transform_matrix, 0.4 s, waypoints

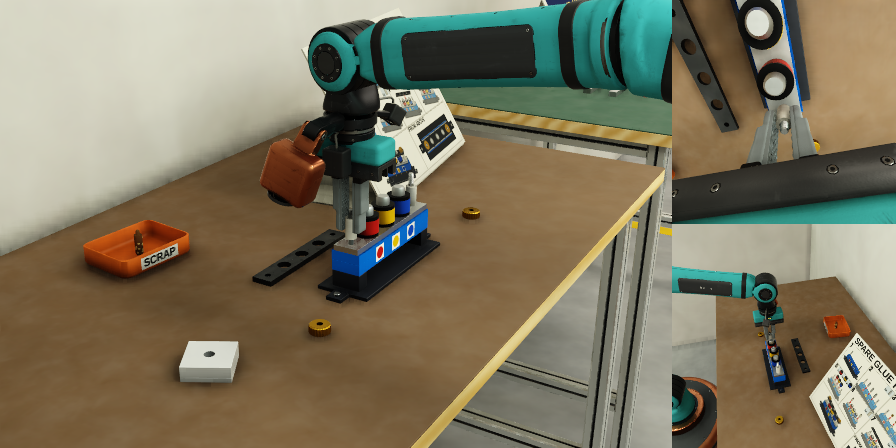R 546 -207 100, 0 0 -100, -97 24 0, 15. Camera 205 878 573, 29 -87 -39, -95 -31 -1
matrix: -0.237 -0.972 -0.002 0.546 -0.972 0.237 0.002 -0.207 -0.001 0.002 -1.000 0.100; gripper: 0.015

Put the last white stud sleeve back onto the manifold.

matrix: -0.237 -0.972 -0.001 0.546 -0.972 0.237 0.002 -0.207 -0.002 0.001 -1.000 0.092; gripper: 0.000
